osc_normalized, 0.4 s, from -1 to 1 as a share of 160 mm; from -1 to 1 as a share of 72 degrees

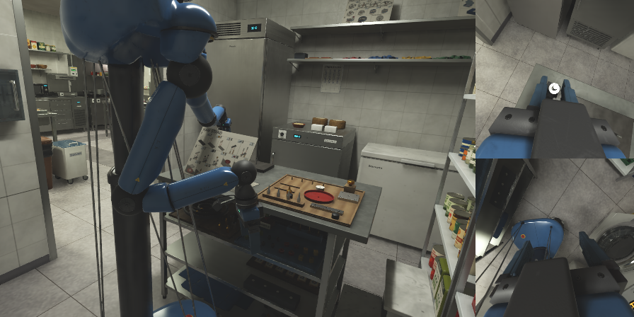R 269 -215 918, 15 0 -99, 8 -100 1, 94. L 351 942 1056, 32 59 -74, 88 -48 0, 30. Base. Camera 74 -943 1383, 18 95 -26, 98 -18 5

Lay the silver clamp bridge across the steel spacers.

[0.000, 0.000, 0.000, 0.000, 0.000, 0.000, -1.00, 0.002, -0.016, 0.300, 0.000, 0.000, 0.000, 0.05, 0.000, 0.000, 0.000]
